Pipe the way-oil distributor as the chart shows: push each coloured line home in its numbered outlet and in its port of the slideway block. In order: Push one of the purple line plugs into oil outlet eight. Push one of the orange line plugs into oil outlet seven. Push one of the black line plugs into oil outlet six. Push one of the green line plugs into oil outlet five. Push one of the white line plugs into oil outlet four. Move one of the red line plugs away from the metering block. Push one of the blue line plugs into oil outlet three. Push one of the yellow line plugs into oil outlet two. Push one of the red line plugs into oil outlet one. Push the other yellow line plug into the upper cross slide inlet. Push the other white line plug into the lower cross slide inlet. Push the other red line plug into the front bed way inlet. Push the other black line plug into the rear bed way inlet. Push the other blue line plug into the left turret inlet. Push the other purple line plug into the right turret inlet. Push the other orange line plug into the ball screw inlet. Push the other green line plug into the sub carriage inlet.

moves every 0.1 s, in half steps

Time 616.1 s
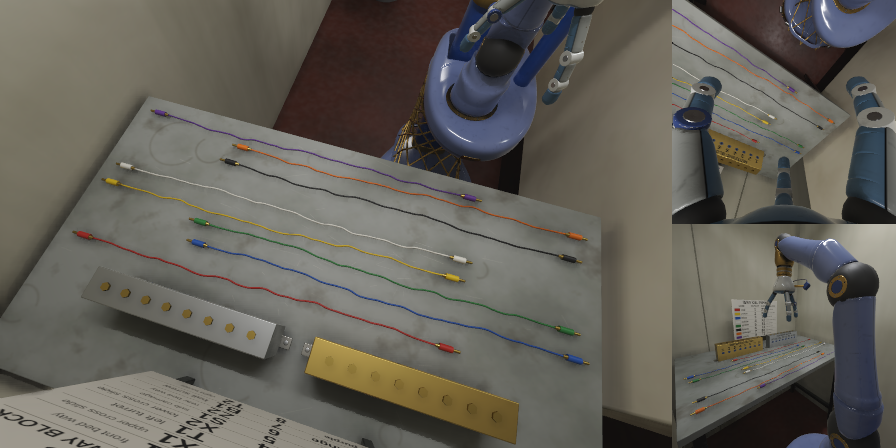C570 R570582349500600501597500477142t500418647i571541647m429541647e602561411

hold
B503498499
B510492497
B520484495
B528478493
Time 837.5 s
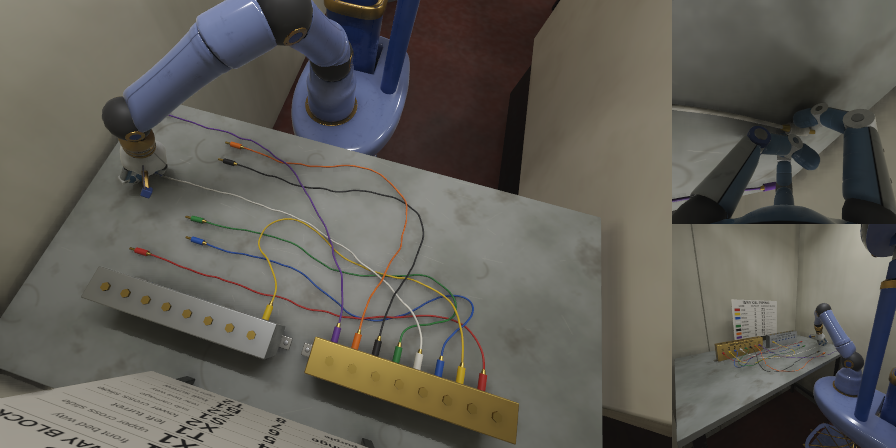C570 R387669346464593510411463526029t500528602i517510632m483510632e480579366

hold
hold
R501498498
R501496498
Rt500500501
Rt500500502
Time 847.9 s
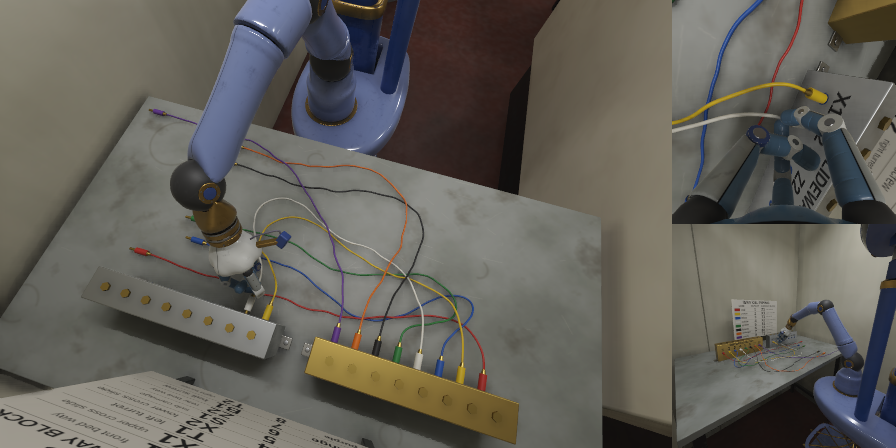C570 R461654272516588455462463415011t500528601i507500642m494499641e486575370

R496500488
R496500483
R495500481t500500499i486498493m517500490
R494500478t500500497i487501494m516503491
R492500477t500500498i488504496m515506493
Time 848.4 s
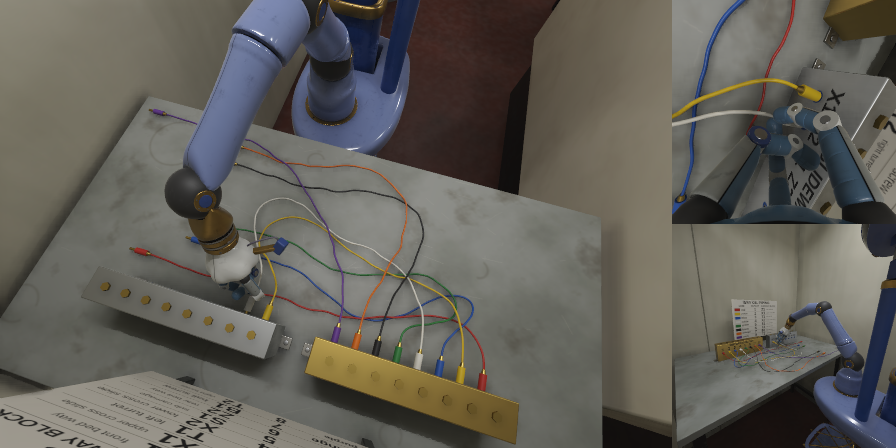C570 R460654269516588455462464415018t500528601i507491639m494490638e485577367

R493502475i489507497m514508494
R495502476
R496500479
R494502478
hold
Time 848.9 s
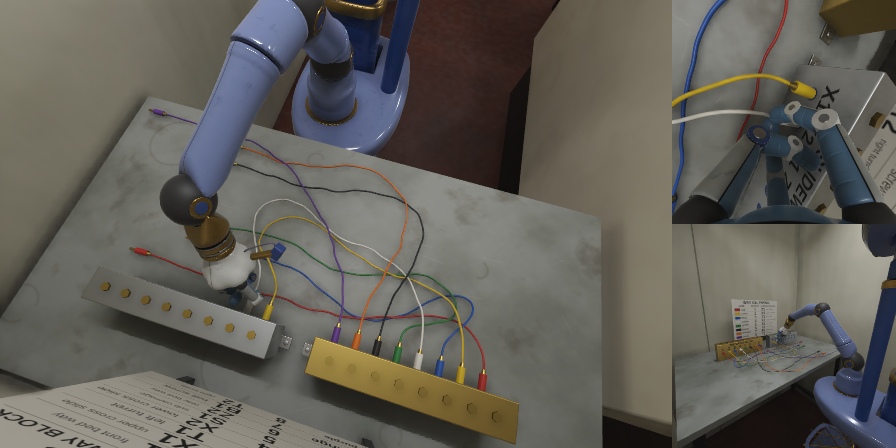C570 R459654267516588456462464415023t500528600i507487637m494486635e484579365

hold
Rt500500502
Rt500500499
R497502486t500489516i495512496m504512497
R500502496t500467530i501518495m497518496
R504502506t500464528i507523493m491523496
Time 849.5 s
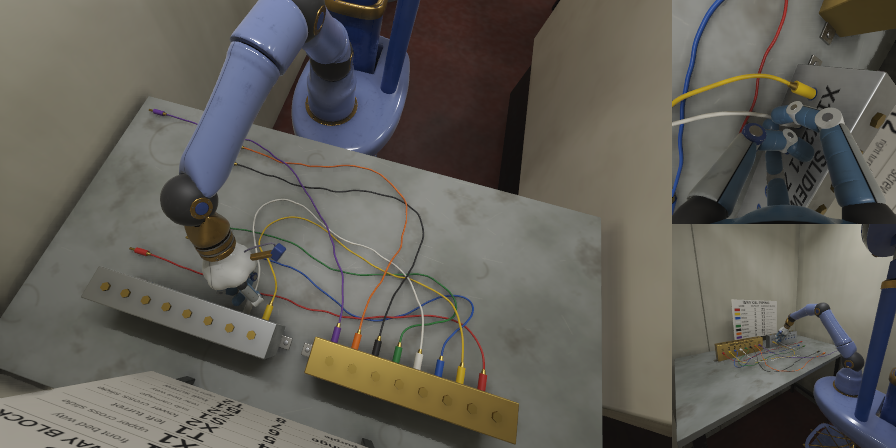C570 R459655267516588455462464415013t500518615i509492635m493488632e484578365

R506498518t500468516i512523492m485527496
R505498524t500475509i511517495m490514498
R506490522t500485504i505505501m496505501
R506476518i500498504m501499503
R506462518i498496504
